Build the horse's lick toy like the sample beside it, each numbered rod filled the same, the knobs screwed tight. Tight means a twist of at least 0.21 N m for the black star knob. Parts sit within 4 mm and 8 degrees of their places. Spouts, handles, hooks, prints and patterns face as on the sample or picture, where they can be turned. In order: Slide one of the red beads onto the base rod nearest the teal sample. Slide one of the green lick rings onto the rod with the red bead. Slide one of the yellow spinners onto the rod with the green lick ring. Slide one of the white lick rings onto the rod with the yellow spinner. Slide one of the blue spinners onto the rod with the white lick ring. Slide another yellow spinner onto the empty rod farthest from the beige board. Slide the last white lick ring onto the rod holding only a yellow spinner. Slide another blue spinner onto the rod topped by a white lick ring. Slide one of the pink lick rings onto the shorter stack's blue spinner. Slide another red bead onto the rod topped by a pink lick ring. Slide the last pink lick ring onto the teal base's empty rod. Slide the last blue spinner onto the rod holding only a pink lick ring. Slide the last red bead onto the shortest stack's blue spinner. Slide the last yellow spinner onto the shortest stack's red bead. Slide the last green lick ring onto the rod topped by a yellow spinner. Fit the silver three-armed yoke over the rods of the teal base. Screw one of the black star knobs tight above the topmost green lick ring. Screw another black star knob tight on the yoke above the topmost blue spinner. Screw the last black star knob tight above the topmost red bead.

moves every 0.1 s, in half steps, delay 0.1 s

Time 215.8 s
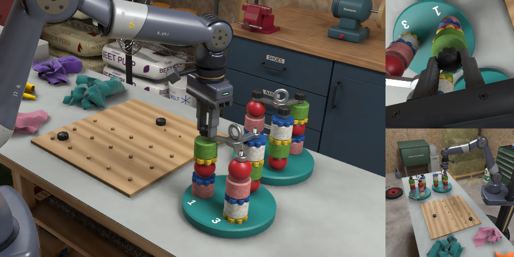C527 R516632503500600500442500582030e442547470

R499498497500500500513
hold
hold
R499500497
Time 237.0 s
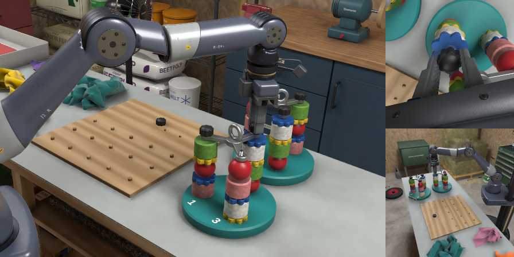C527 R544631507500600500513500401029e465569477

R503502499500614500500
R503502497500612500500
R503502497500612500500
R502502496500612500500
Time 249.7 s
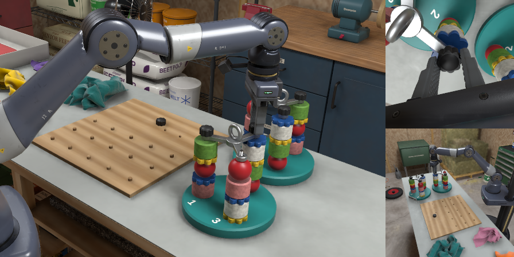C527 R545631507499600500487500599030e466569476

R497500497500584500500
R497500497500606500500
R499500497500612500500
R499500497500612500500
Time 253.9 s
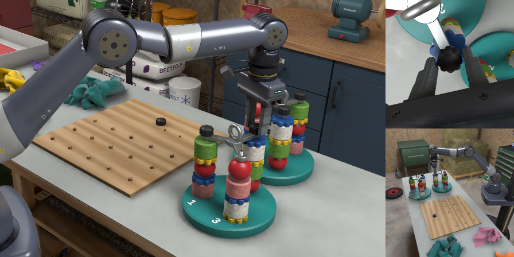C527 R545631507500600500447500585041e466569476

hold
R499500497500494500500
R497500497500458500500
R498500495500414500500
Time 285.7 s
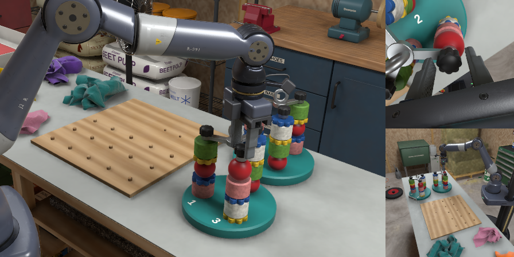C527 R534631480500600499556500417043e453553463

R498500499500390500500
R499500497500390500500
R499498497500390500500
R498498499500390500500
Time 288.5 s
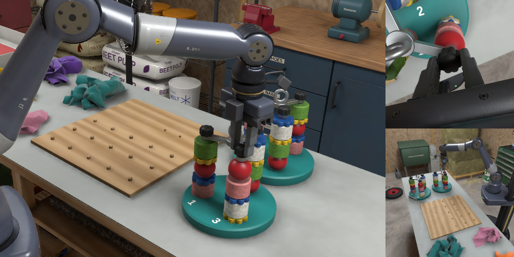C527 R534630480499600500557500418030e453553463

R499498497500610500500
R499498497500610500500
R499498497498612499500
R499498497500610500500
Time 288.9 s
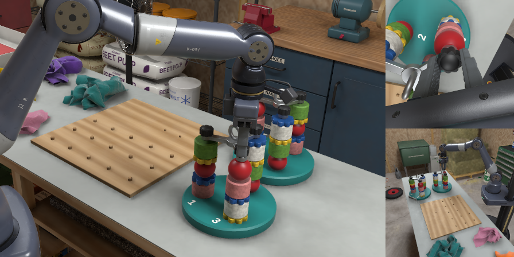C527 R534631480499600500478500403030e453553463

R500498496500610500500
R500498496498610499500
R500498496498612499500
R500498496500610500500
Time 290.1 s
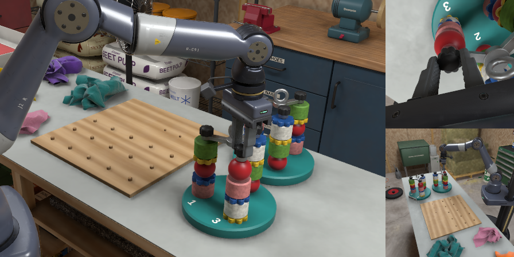C527 R534631480500600500455500589029e453553462

hold
hold
R499498497500498500514
hold
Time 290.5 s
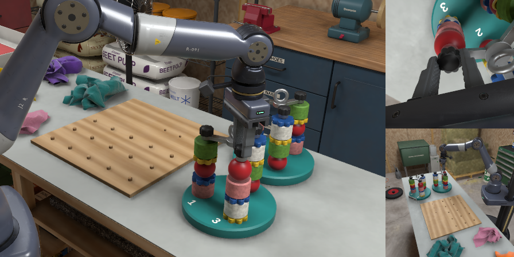C527 R534631480500600500461500592030e453553462

hold
hold
R498500499500482500500
R498500499500440500500
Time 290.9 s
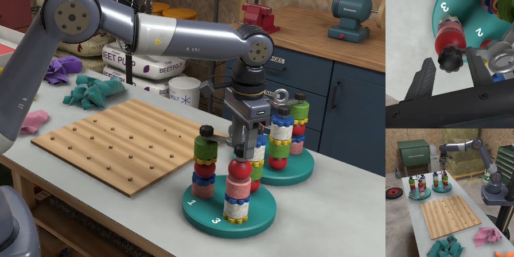C527 R534631480500600500459500591043e453553462

R498498499500404500500
R498498499500390500500
R498498499500390500500
R498500499500390500500
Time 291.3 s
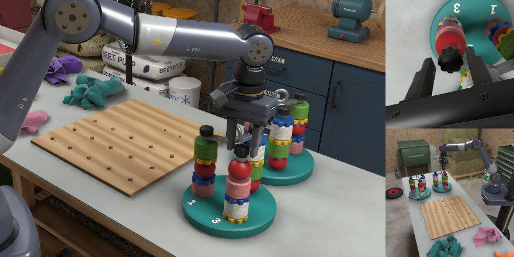C527 R534631480500600500410500544043e453553463

R498498499500388500500
R498498499500388500500
R498498499500388500500
R499500497500388500500
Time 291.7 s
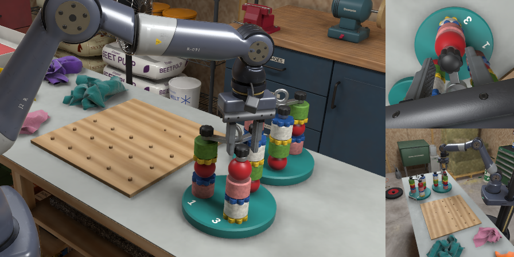C527 R534631480500600500407499463043e453553463

R499500497502388501500
R496498498502390501500
R498498499500390500500
R498498499500390500500
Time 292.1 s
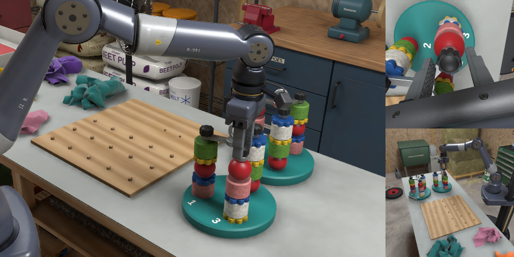C527 R534631480499600500466500406043e453553462

R498500499500390500500
R498498499500390500500
R498498499500388500500
R498498499500388500500
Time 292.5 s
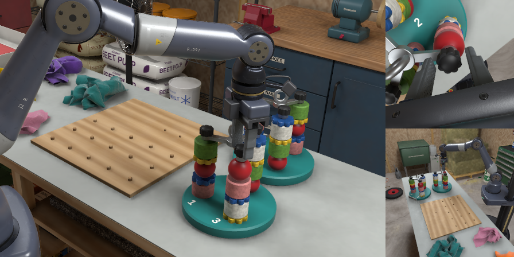C527 R534631480499600500547500412043e453553463

R499498497500388500500
R498498499500388500500
R498500499500390500500
R498500499500390500500
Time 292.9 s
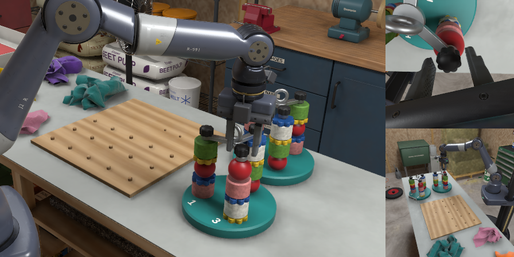C527 R534631480499600499597500476043e453553463

R498498499500390500500
R498498499500390500500
R498498499500388500500
R499498497502390501500
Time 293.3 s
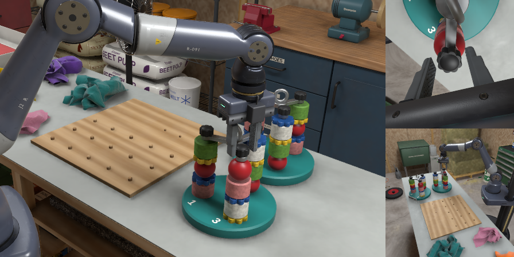C527 R534631480500600499576501565043e453553463

R499498497502390501500
R498500499501390498500
R498500499501406498460
R498498499500450500460
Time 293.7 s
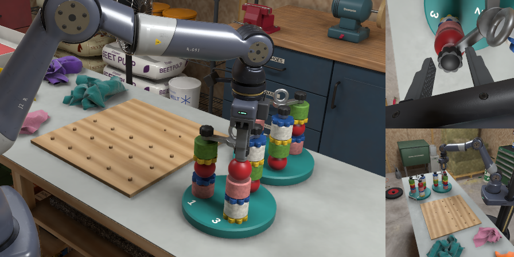C527 R534631480500600500515500599043e453553462

R498498499500488500460
R498498499500504500467
R497498497500524500500
R497498497500564500500
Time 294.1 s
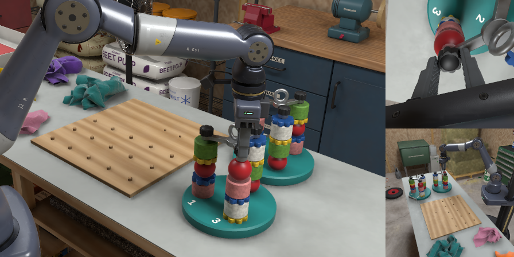C527 R534631480500600500506500600031e453553463

R497498497500596500500
R497498497500608500500
R499498497500612500500
R499498497500612500500
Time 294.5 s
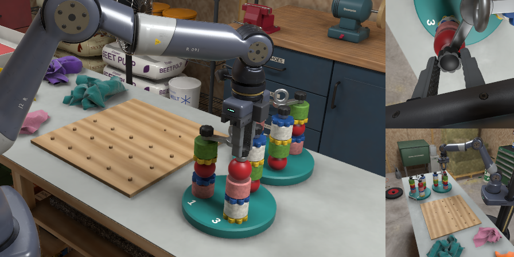C527 R534631480500600500569500572031e453553462

R499498497500610500500
R499498497500610500500
R499498497500612500500
R499498497500610500500
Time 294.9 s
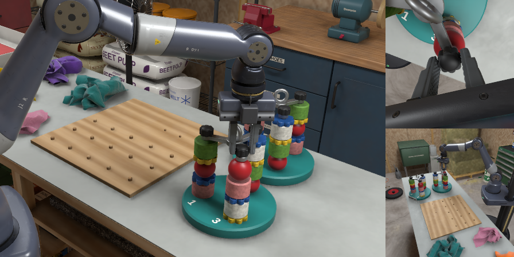C527 R534631480500600500600500498031e453553462

R499498497500610500500
R499498497500610500500
R501498498500612500500
R501498498500612500500
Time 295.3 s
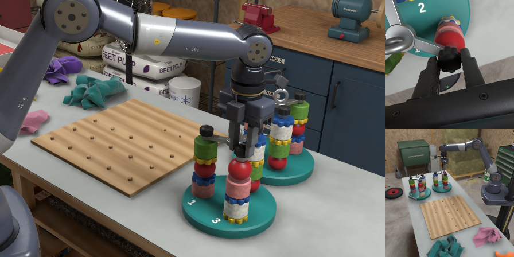C527 R534631480500600500566500424031e453553463

R501498498500610500500
R501498498500610500500
R501498498500612500500
R502498496500610500500
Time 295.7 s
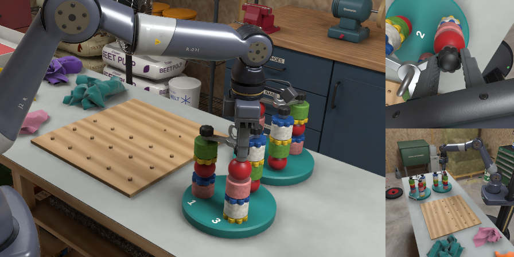C527 R534631480499600500488500401031e453553463

R502498496500610500500
R500498496500610500500
R500498496500612500500
R500498496500612500500
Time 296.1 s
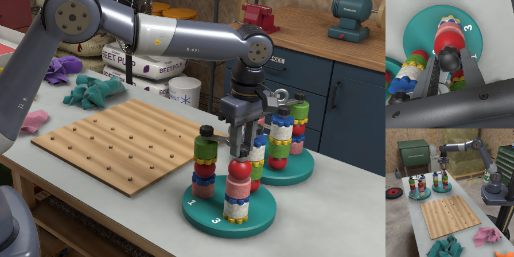C527 R534631480499600500419499442031e453553463

R500498496500610500500
R500498496500610500500
R500498496500612500500
R500498496500610500500
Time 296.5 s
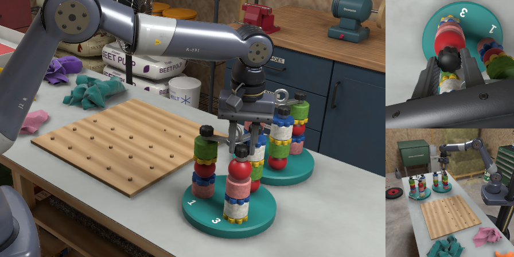C527 R534631480500600500402500521031e453553463

R500498496500610500500
R498498495500608500500
R498498495500592500500
R497498497500552500500
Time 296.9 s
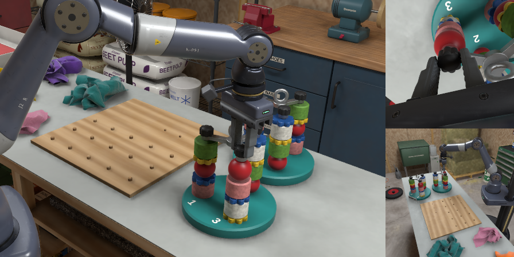C527 R534631480500600500448500585031e453553462

hold
hold
R498498499500500500500
hold
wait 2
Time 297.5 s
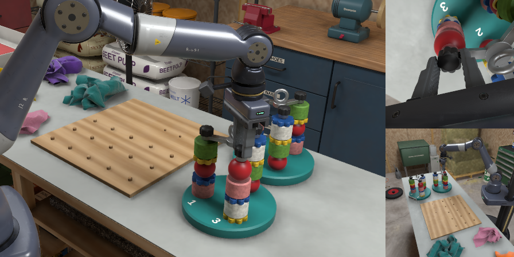C527 R534631480500600500461500592031e453553463

R499498497500500500512
hold
hold
hold
R498500499500498500500
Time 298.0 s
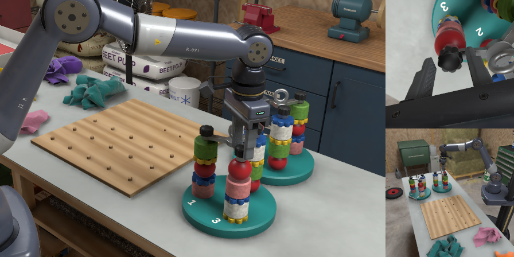C527 R534631480500600500461500592043e453553463

R496500498500470500500
R496498498500426500500
R499498497500398500500
R499498497500390500500
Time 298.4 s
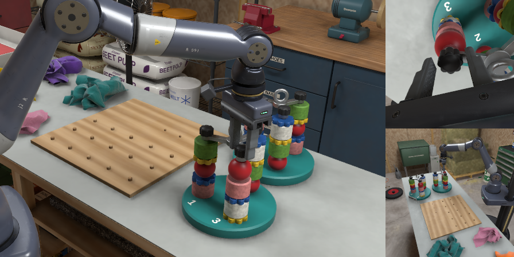C527 R534631480500600500438500579043e453553462

R498498499500388500500
R498498499500390500500
R498500499500388500500
R498500499500390500500
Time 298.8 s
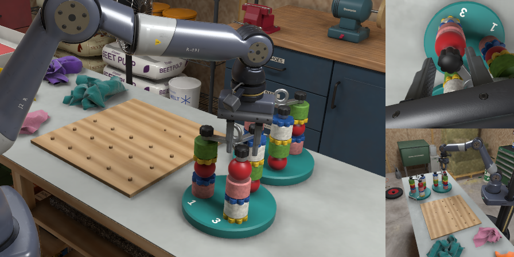C527 R534631480500600500400500507043e453553462

R498498499500388500500
R498498499500390500500
R498498499500388500500
R498498499500390500500
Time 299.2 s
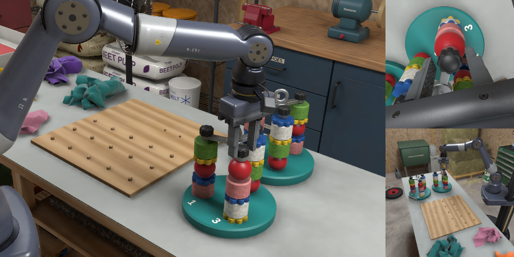C527 R534631480500600500435500424043e453553463

R498498499500388500500
R498500499500390500500
R499500497500390500500
R499498497500388500500
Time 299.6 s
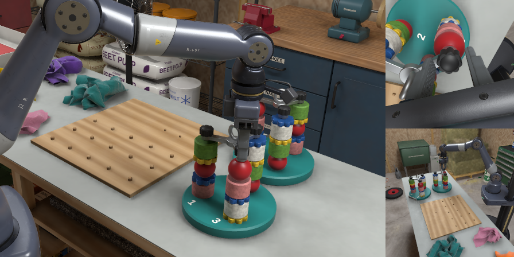C527 R534631480500600500513500401043e453553463

R498498499500388500500
R498498499500388500500
R498498499500390500500
R498498499500388500500
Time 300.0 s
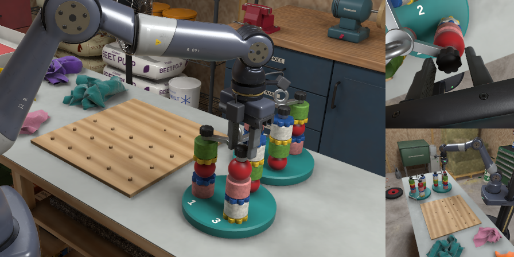C527 R534631480500600500576500435043e453553463

R498500499500388500500
R498500499500388500500
R498498499500390500500
R498498499500390500500
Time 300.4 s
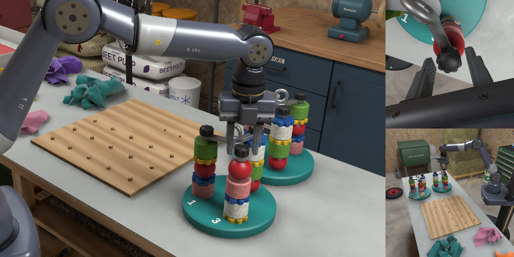C527 R534631480500600500599500514043e453553463

R498498499500390500500
R498498499501388498500
R499498497501388498500
R499498497500388500460
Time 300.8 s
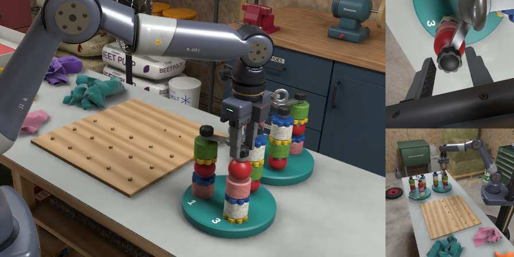C527 R534631480500600500557500582043e453553463

R498500499500420500460
R498500499500464500460
R496498498500494500500
R497498497500506500500
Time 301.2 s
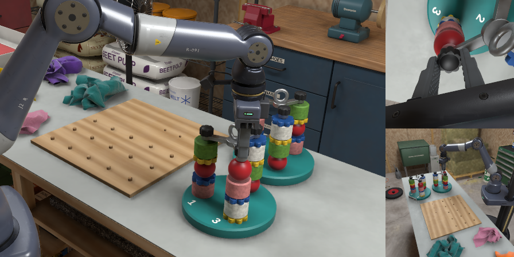C527 R534631480500600500502500600029e453553463

R497498497500536500500
R497498497500576500500
R497498497500602500500
R497498497500612500500
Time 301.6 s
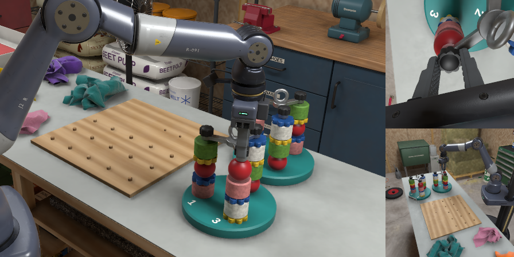C527 R534631480500600500529500596029e453553463

R496498498500612500500
R498498499500612500500
R498498499500612500500
R498498499500610500500
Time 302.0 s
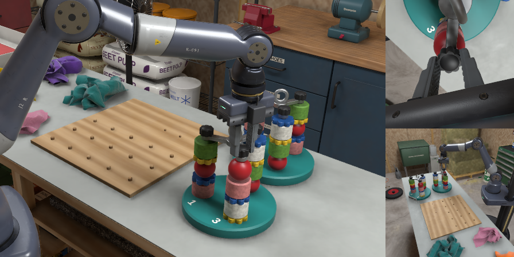C527 R534631480500600500591500542029e453553463

R498498499500610500500
R499498497500610500500
R499498497500610500500
R501498498500612500500
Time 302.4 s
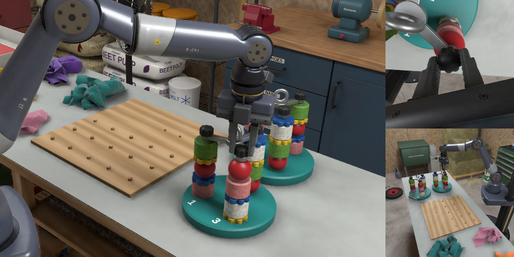C527 R534631480500600499588500452029e453553463

R501498498500612500500
R501498498500612500500
R501498498500610500500
R501498498500610500500
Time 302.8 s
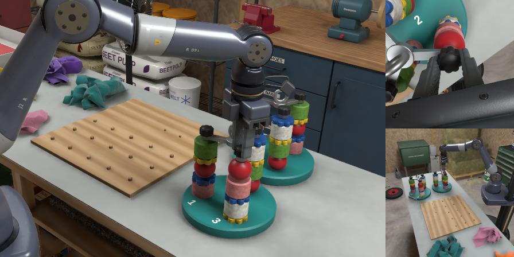C527 R534631480499600499533500406029e453553463

R501498498500610500500
R502498496500610500500
R502498496500610500500
R500498496500610500500
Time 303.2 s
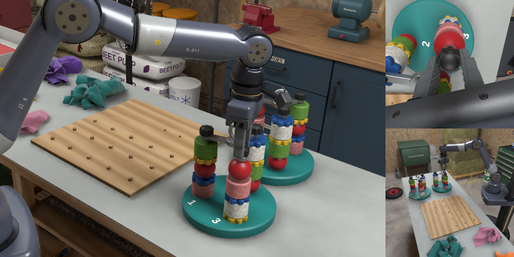C527 R534631480499600500453500412029e453553463

R500498496500612500500
R500498496500610500500
R500498496500610500500
R500498496500612500500
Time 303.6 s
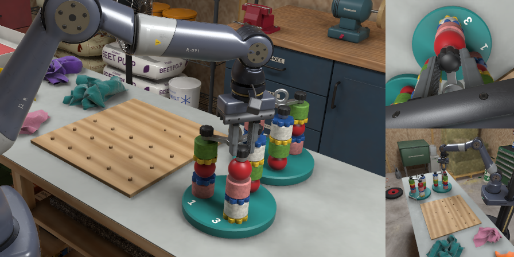C527 R534631480500600500403500475029e453553463

R500498496500612500500
R498498495500610500500
R498498495500610500500
R498498495499610502500
